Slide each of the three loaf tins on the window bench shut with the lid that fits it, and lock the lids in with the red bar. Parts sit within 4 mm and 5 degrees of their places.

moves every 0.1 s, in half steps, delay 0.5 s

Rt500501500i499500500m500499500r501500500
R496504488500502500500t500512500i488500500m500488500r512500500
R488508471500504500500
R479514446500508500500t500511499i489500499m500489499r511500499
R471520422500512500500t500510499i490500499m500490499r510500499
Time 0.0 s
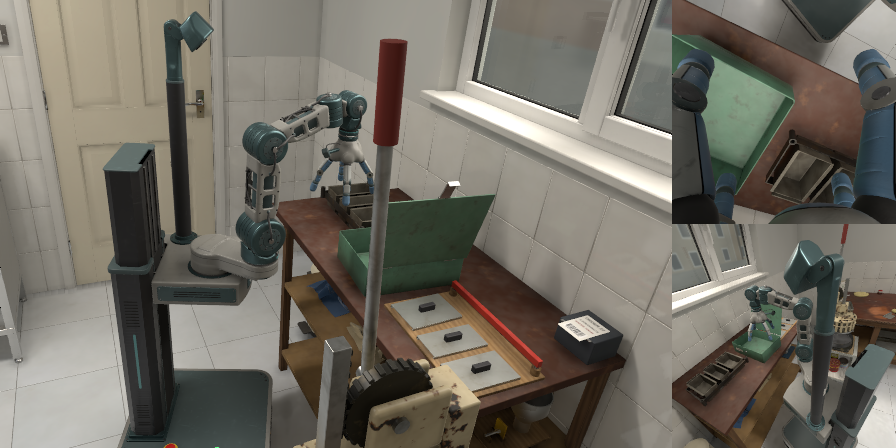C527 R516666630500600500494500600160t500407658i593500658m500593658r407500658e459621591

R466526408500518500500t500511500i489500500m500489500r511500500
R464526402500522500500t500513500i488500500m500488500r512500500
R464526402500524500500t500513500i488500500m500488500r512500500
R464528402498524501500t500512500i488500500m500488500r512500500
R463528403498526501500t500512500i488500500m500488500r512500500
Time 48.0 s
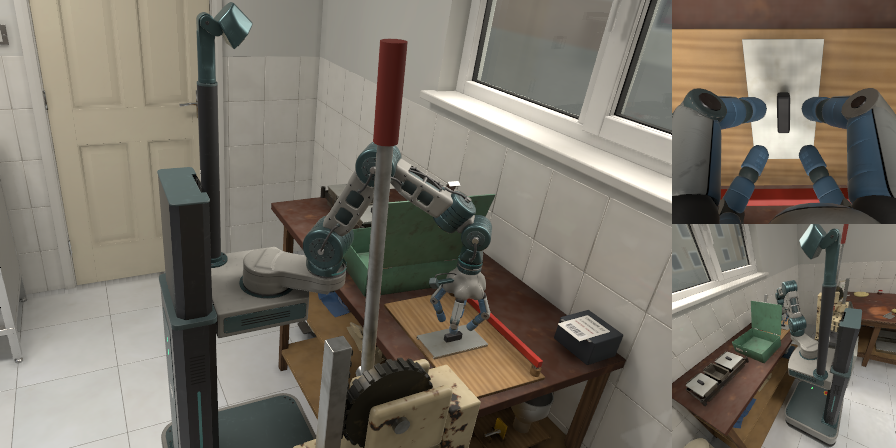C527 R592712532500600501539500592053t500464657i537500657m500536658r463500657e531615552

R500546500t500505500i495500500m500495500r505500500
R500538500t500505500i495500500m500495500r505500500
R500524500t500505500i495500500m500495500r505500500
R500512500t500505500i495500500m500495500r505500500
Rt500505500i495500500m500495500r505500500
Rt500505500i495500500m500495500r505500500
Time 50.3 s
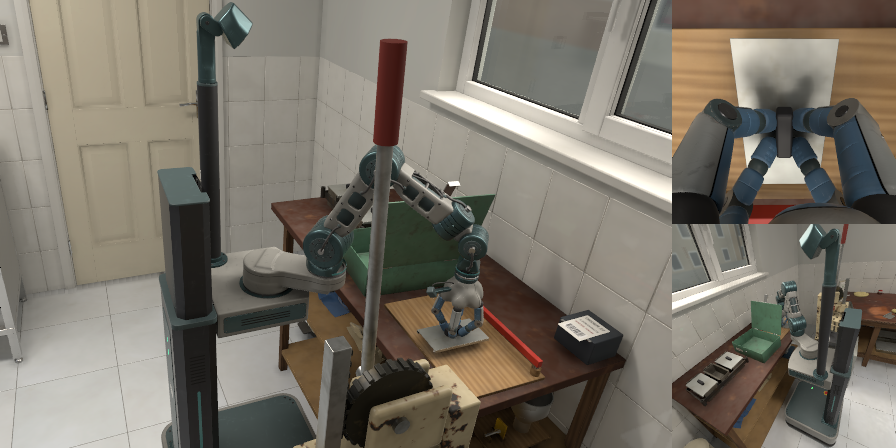C527 R592717532500600500539500592022t500480656i521500657m500521657r480500656e532615552

R452394503
R452394506
R452394509
R451396511499500498500
R450398517498500494500
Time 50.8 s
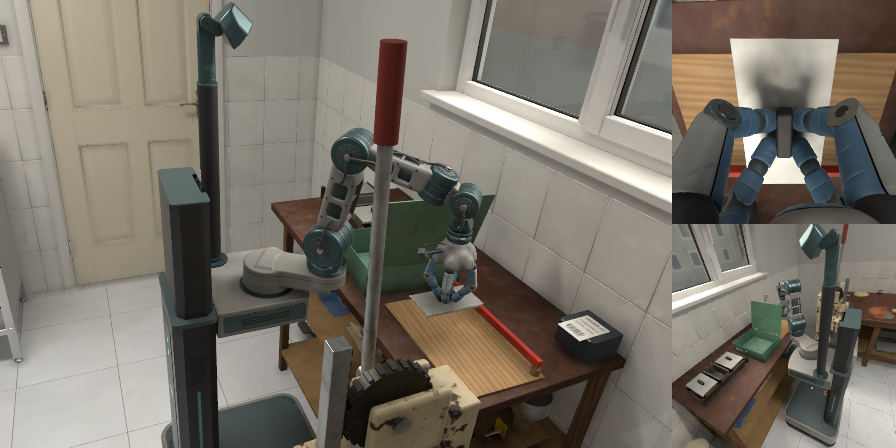C527 R583692532501600500539499592022t500480656i521500657m500521657r480500656e515610558

R449400525495498484500
R450402530491500474500
R450404537492500469500
R452408543492500466500
R452416553495500469500
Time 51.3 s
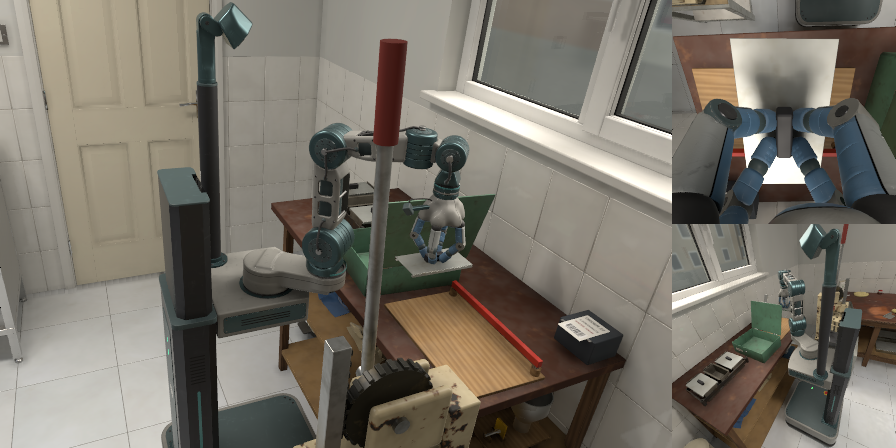C527 R569662534502600499539500592022t500480656i521500657m500521657r480500656e502609561

R451426569499498478500
R452444583505498486500e468516531
R452466593510498493500
R454490602513498498500
R458508604514496502500
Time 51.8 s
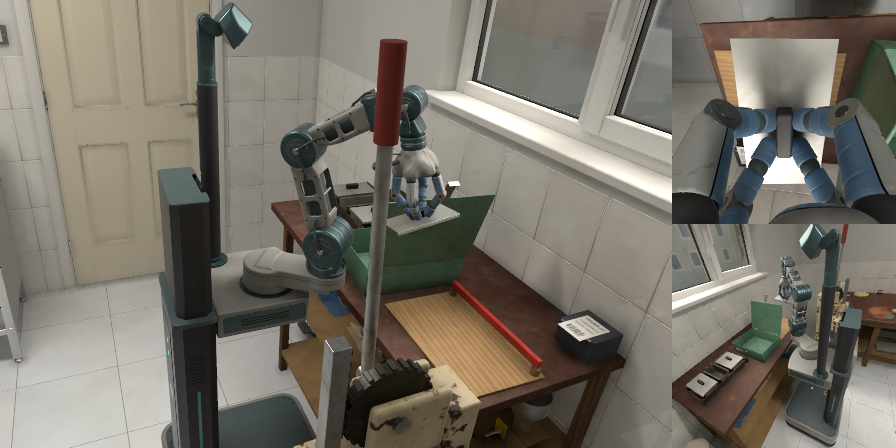C527 R558639541522597494539497592022t500480656i521500657m500521657r480500656e484613568

R462524603515496506500
R465534603514496509500
R468540604514498512500
R471546602510498517500
R472550600507498522500e484494522
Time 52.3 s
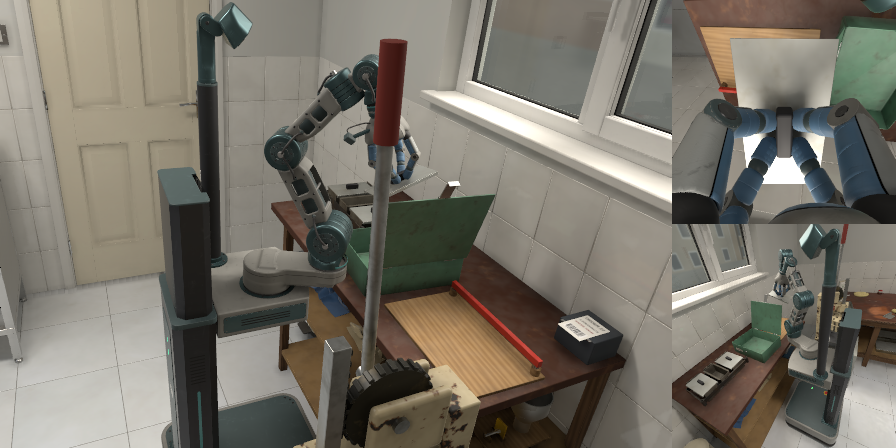C527 R545625564537593497537488592022t500480656i521500657m500521657r480500656e473618576

R471554599504498525500e490488523
R471554599501498524500
R471556599496498525500
R470556597492500523500
R470558597492500519500
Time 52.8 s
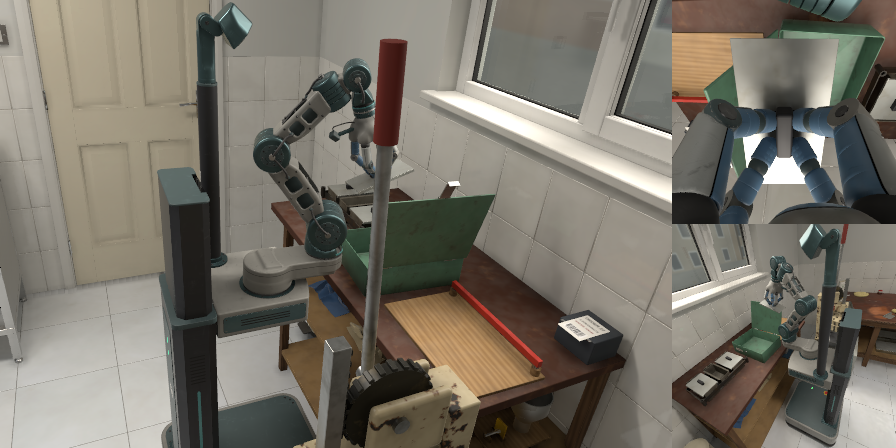C527 R535634590530595507536482591022t500480656i521500657m500521657r480500656e464622581

R467558597492498516500
R469560595494498512500
R469562595498500507500
R466562595
R464564592
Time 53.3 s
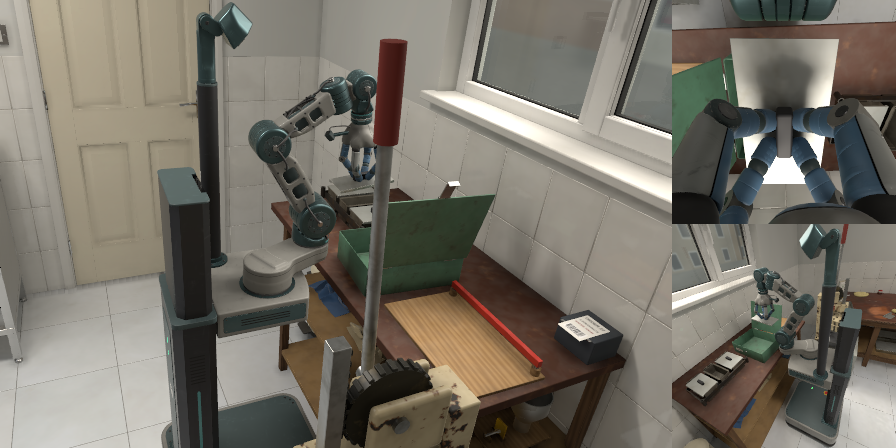C527 R527648616509599505538492592022t500480656i521500657m500521657r480500656e463618587

R464564592
R464564592t500512495m501479489
R464564592
R463566590
R463568587
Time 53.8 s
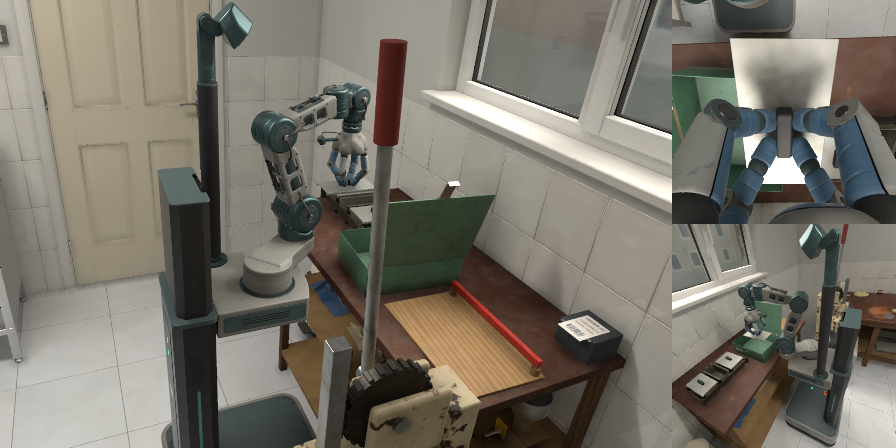C527 R519662638500600499539500592022t500480656i521500657m500521657r480500656e465613593

R463568587
R464568589
R464566589e510506580
R466566588e507512582
R474564582503500500500
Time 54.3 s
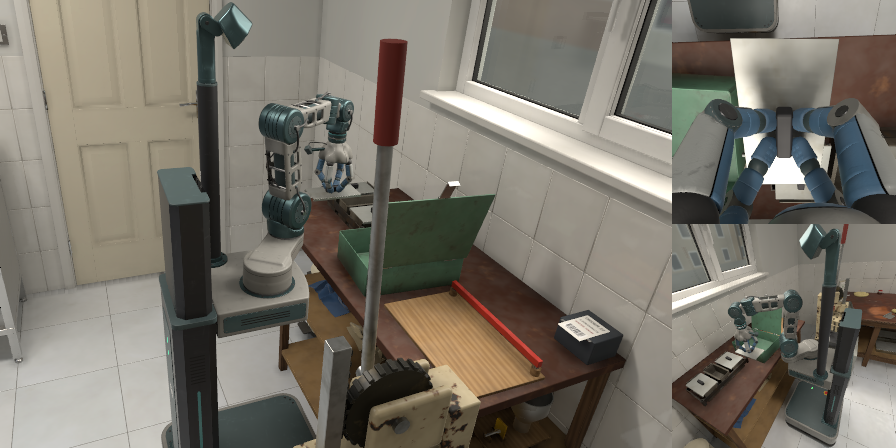C527 R509680663500600499539500592022t500480657i521500657m500521657r480500656e470610603

R488558571
R504546552
R514534532
R515520516
R508508507
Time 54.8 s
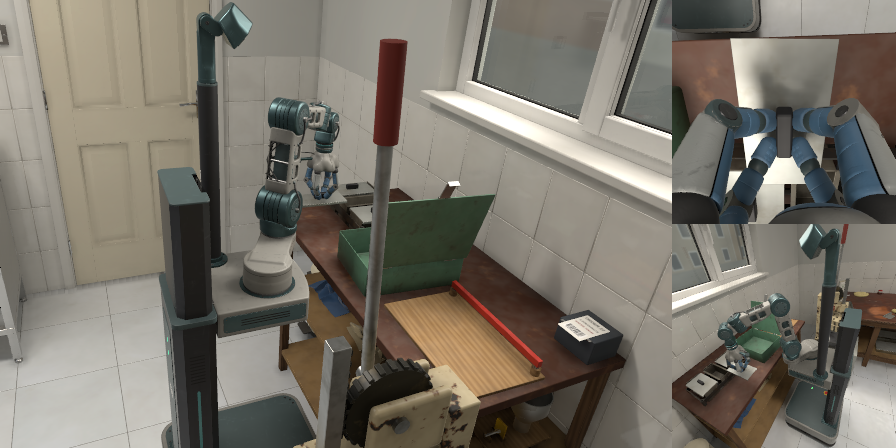C527 R500695684500600499539501592022t500480657i521500657m500521657r480500656e473610623

R501502502
hold
Ri479500489m501479489
Rm501479489
R504500502501500502500m501479489
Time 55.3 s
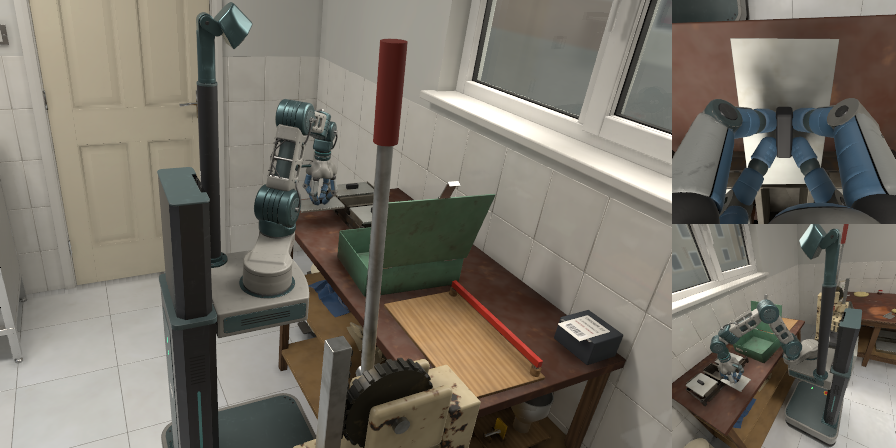C527 R500707698500600500539500592022t500480657i521500657m500521657r480500656e477615635

R510500503m501479489
R512500503m501479489
R510498503498498501500m501479489
R507498502m501479489
R507500502500500500500m501479489
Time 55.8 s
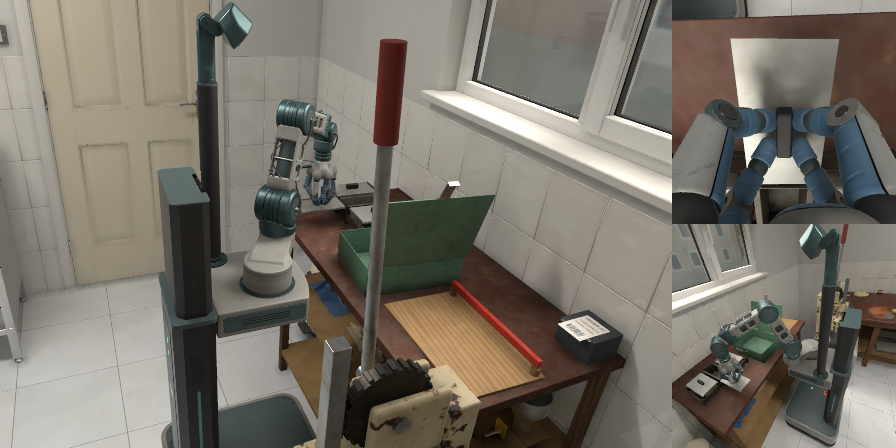C527 R500708698500600501539499592022t500480657i521500657m500521657r480500656e477615635

R507500502m501479489
R507498502m501479489
R510498503m501479489
R511500504m501479489
R511500504m501479489
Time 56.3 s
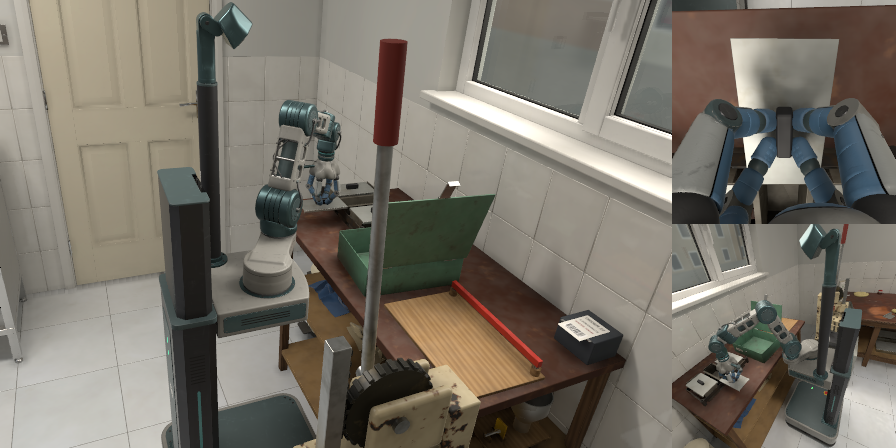C527 R502708699499600500538500593022t500480657i521500657m500521657r480500656e479615637

R510500503m502479489
R508498501m502479489
Rm502479489
Rm502479489
Rm502479489
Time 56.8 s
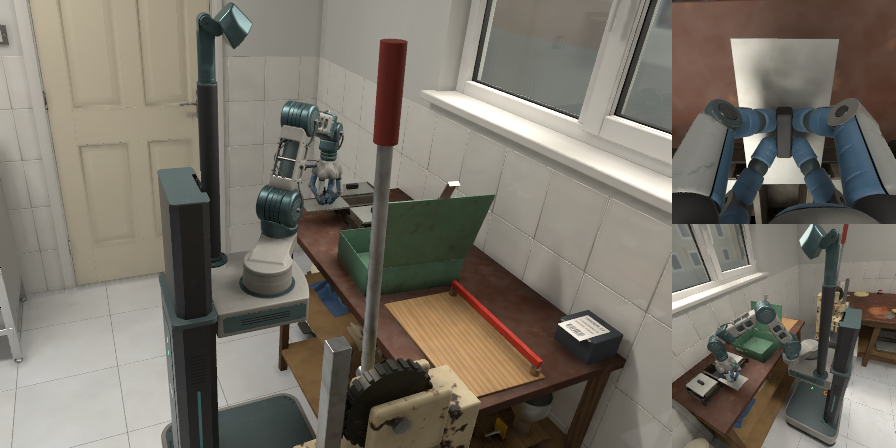C527 R505708700499600501538500592022t500480657i521500657m500521657r480500656e480616637

Rm502479489
R506500501m502479489
R518500507m502479489
R538500514m502479489
R561498525m502479489
R578500531m502479489
R589500536m502479489
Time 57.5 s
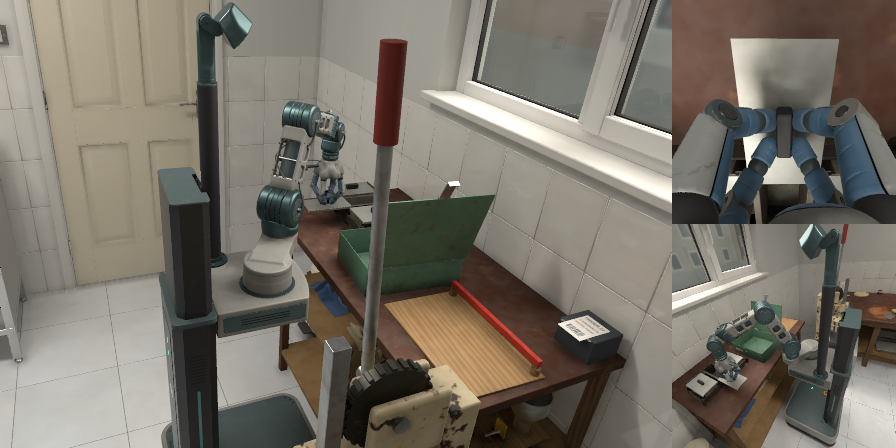C527 R506708701499600501538500592022t500480657i521500657m500521657r480500656e481616638

R589500536m502479489
R581500532m502479489
R570500527m502479489
R557500523m502479489
R545500517m502479489
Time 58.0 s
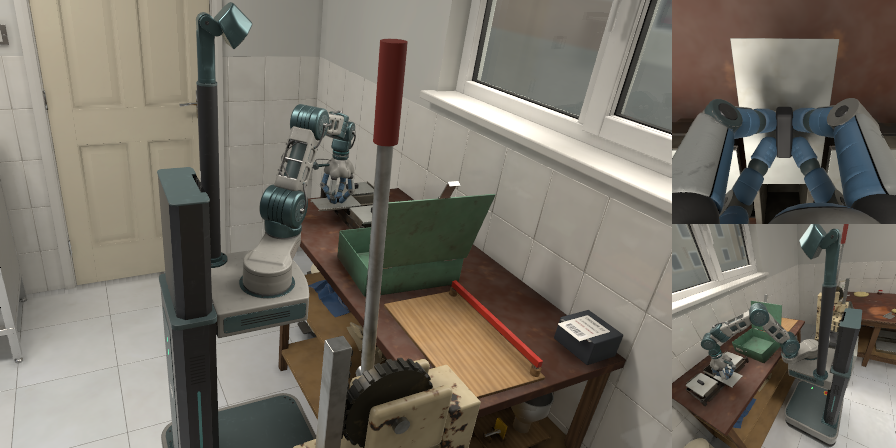C527 R515708704499600500538500592022t500480657i521500657m500521657r480500657e489620643

R531500512m502479489
R519498508m502479489
R508498504m502479489
Rm502479489
Rm502479489
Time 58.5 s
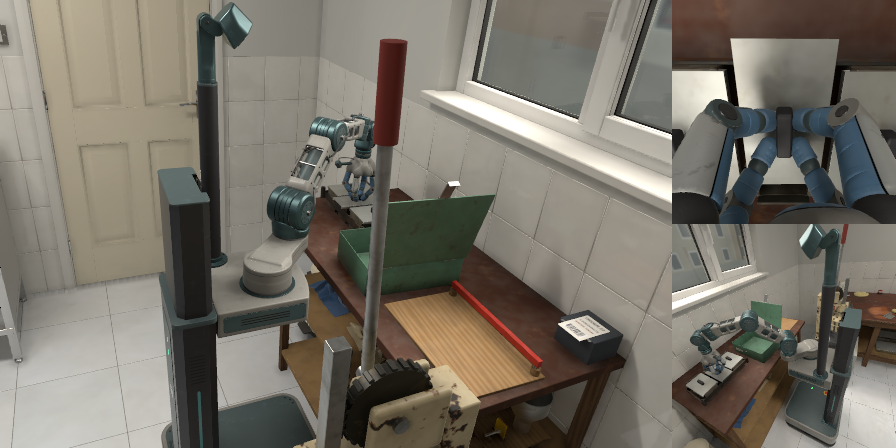C527 R537708713499600500538500592022t500480657i521500657m500521657r480500656e503631651

Rm502479489
R500500500t500509496i483500491m502483491r515500493
Rt500504498i493500497m501493497r506500497
R500502500t500499500i501500500m500501500r499500500
Rt500497500i503500500m500503500r497500500
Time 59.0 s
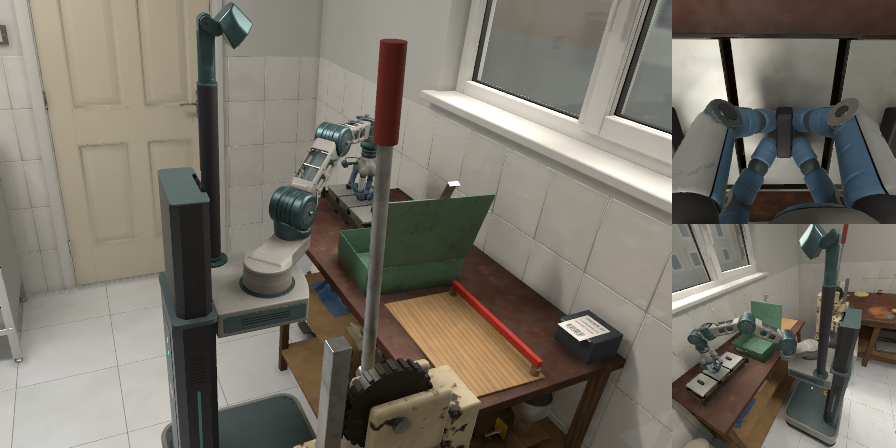C527 R542708715499600500538500592022t500480657i521500657m500521657r480500656e507635653

R499498498t500495500i505500500m500505500r495500500
R495482496t500485500i515500500m500515500r485500500
R489458488t500484500i516500500m500516500r484500500
R488436464t500490500i510500500m500510500r490500500
R493426438i503500500m500503500
R502426416t500501500i499500500
R507434405497500500500e471444432
R509440398e469452431
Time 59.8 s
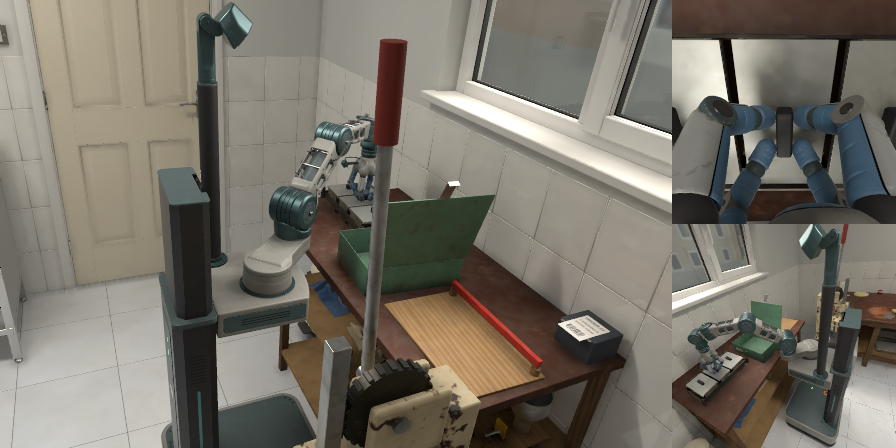C527 R542707715499600501538500592035t500473657i528500657m500527657r473500657e506634653

R506442398
R511442397
R512442396
R511442397
R509442398
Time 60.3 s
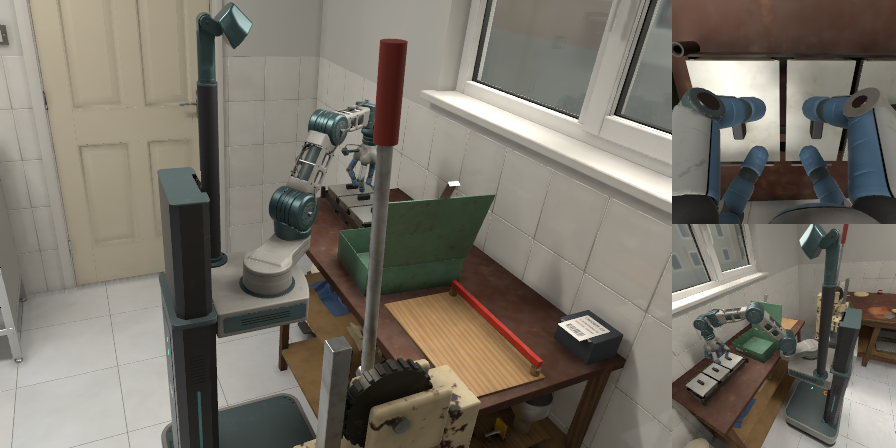C527 R541690699500600501538499592055t500463657i537500657m500537657r463500657e501620639

R511442397
R511442397
R511444397
R511442397500500500500
R511444397502500499500
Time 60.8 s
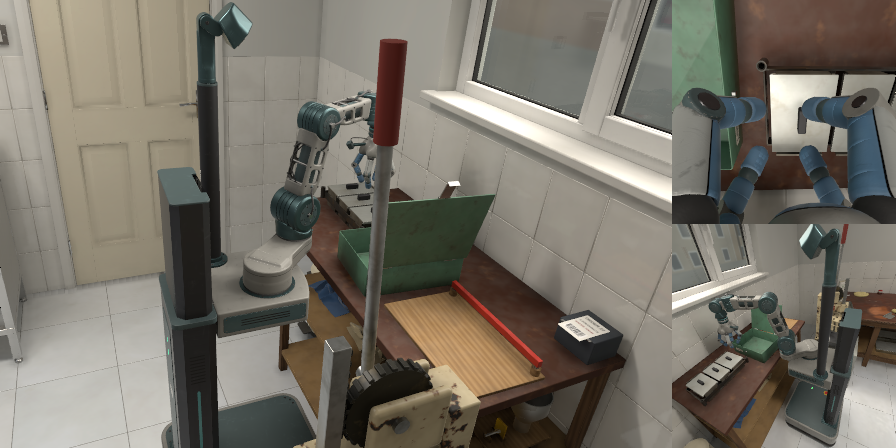C527 R543676675500600501538499592054t500464657i537500657m500537657r463500657e493611620

R512444396502500496500e478502464
R512446396502500493500
R510446396503502490500
R510448393504502489500
R512448392503500488500
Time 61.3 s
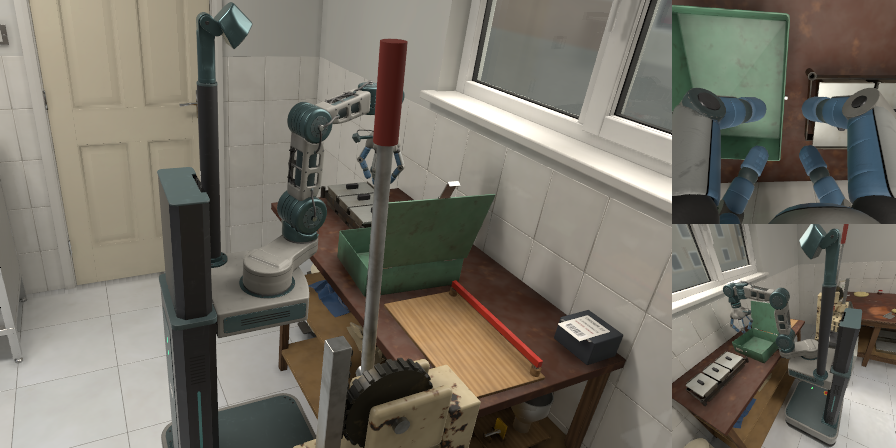C527 R546661649500600501538499592054t500464657i537500657m500537657r463500657e487609605

R513450393500500487500
R513452393498502487500
R512454392498502487500
R513456390496500488500
R515462389494500492500
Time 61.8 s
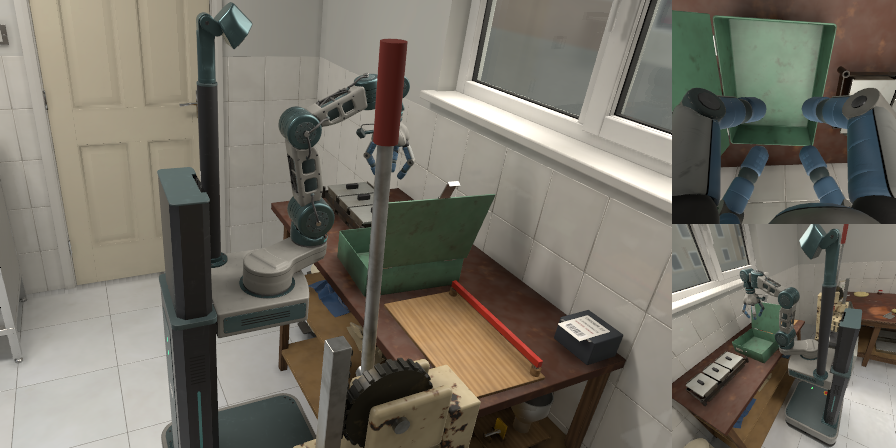C527 R549646620508600505538492592054t500464657i537500657m500537657r463500657e481610595

R516468388492502493500e528498481
R520480386491502494500e531496482
R522490386489502498500e534494475
R527506385490502503500e536492468
R531522387492502506500e537492465
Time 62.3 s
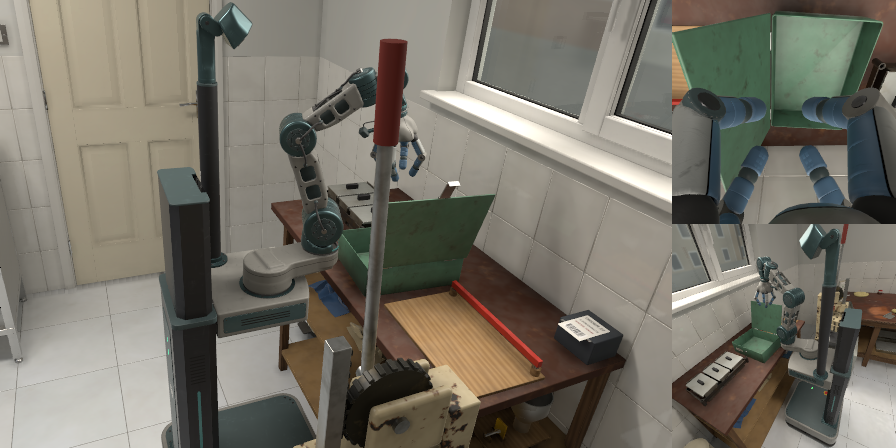C527 R552633592520598506537487592054t500464657i537500657m500537657r463500657e481612587

R536540398494500509500e539492466
R544556408497500512500e548492467
R551570422498502517500
R557580435500502520500
R560588453503500520500
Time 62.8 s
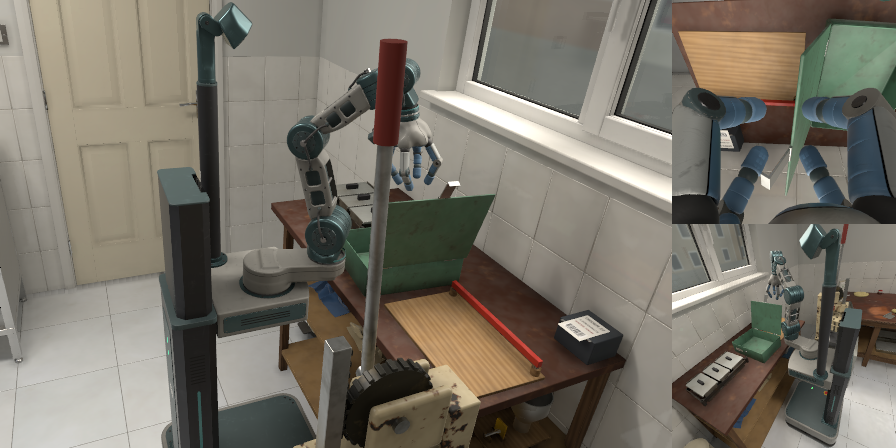C527 R557629563522597499538492592054t500464657i537500657m500537657r463500657e489611580

R561590465506500518500
R554582472504500512500
R545570477
R531552482
R521536484
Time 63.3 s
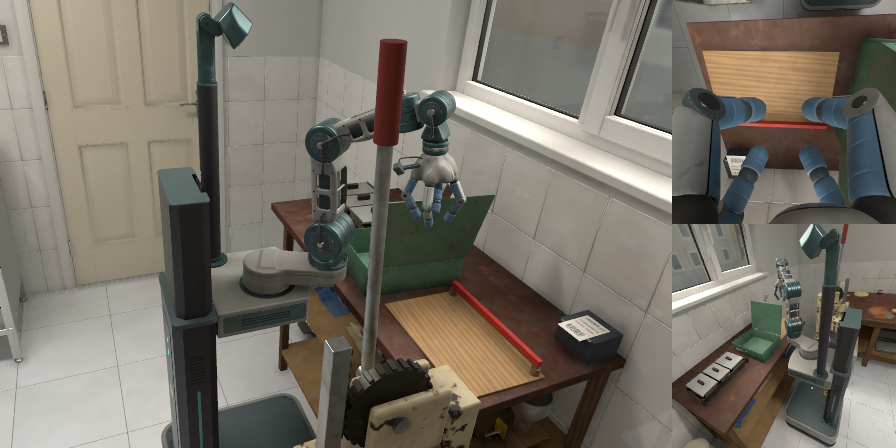C527 R568644541510600497539499592054t500464657i537500657m500537657r463500657e503609571

R511520492
hold
hold
R500498500500500500500
hold
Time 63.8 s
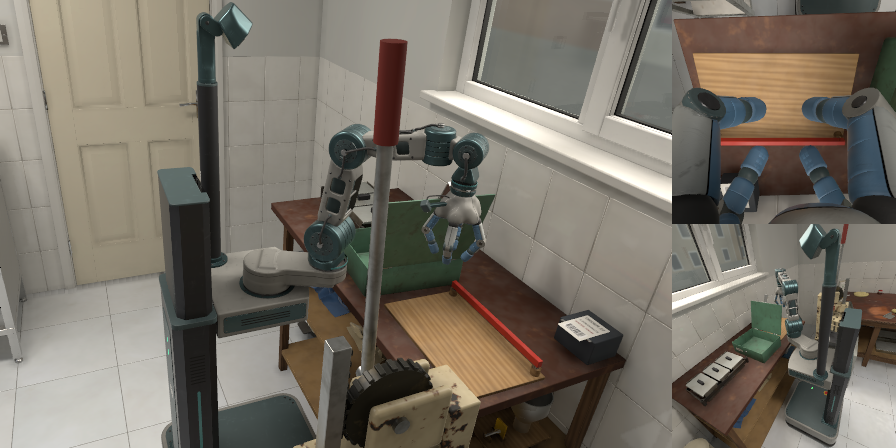C527 R580663534500600500538500592054t500464657i537500657m500537657r463500657e516610564

hold
R502502499
R510510497499500498500
R527522492498500497500e510502487
R547538490498498494500e518504474
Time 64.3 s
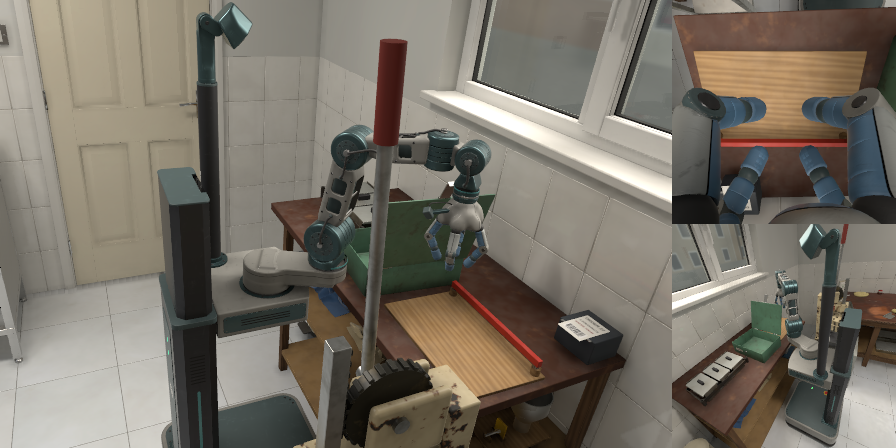C527 R582666533500600500539500592054t500464657i537500657m500537657r463500657e517610564

R565554487497498490500e525506464
R577568490498498487500e529510458
R583578501500498483500e534512455
R584586512503498480500e533514453
R579588526507500480500e531516455
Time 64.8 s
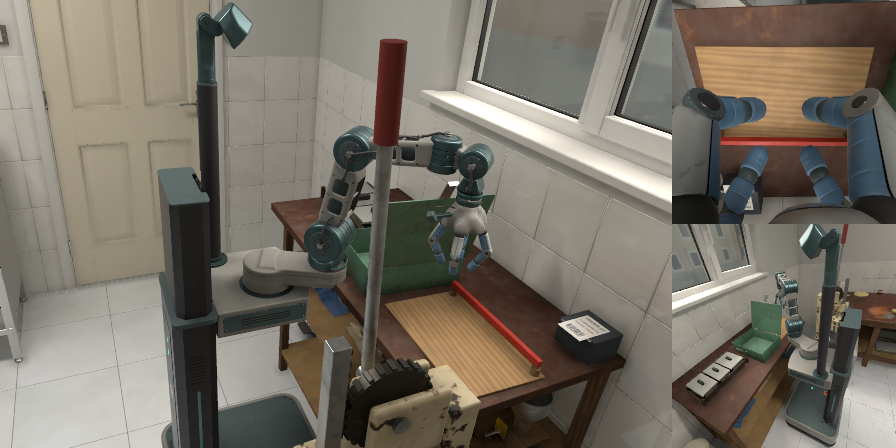C527 R586669532502600499538500592054t500464657i537500657m500537657r463500657e519610563

R569586536510500480500e527516460
R555580544513500480500e522516466
R540572547514500482500e516516471
R528558544514500485500e512514476
R517542537512502489500e507512482
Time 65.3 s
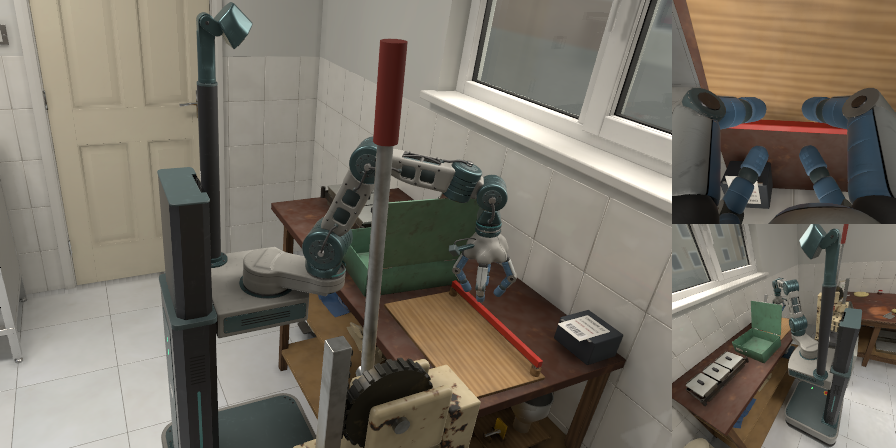C527 R604686531512599498537497593054t500464657i537500657m500537657r463500657e527613552

R509526526510502493500
R502512513
hold
hold
hold
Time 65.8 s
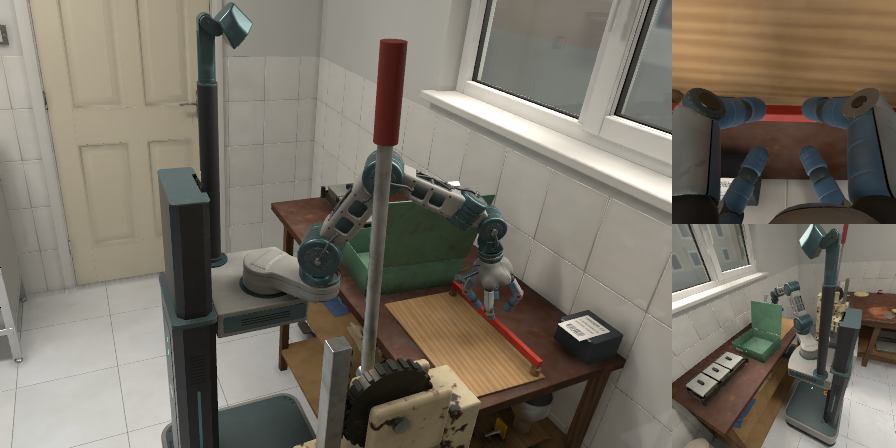C527 R618706542526596508535483592054t500464657i537500657m500537657r463500657e534618544

R506514501t500504500i496500500m500495500r504500500
R510530503
R512542503t500504500i496500500m500495500
R514542505t500504500i496500500m500495500r504500500
R511534504t500504500i496500500m500495500
R508524504t500504500i496500500m500495500r504500500
